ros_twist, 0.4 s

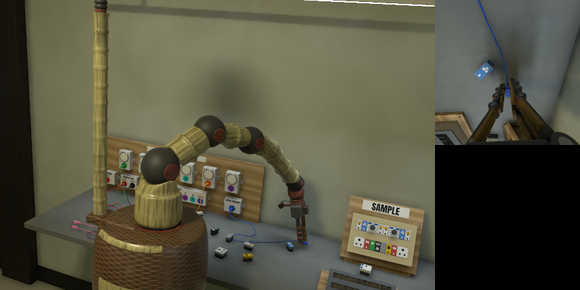R 707 -416 46, -1 -24 -97, 100 -3 -1, 11. Base. Camera -1087 -596 968, 91 32 -27, 35 -93 8

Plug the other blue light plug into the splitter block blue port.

twist: {linear: {x: 0.086, y: 0.131, z: 0.195}, angular: {x: 0.00, y: -0.02, z: 0.35}}
gripper: {position: 0.000}
cmd_vel: {linear: {x: 0.000, y: 0.000}, angular: {z: 0.000}}
